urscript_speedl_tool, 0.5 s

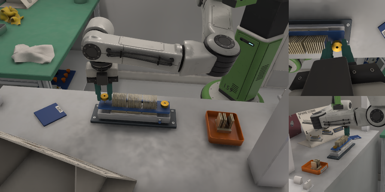R -113 514 600, 0 100 0, -99 0 -12, 25. Base. Camera 608, 3 65 76, 100 -4 0

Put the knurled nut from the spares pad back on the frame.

speedl(in_tool([0.000, 0.001, 0.023, 0.00, 0.00, 0.00]), a=5)
rq_move(255)
set_base([0.000, 0.000, 0.000])
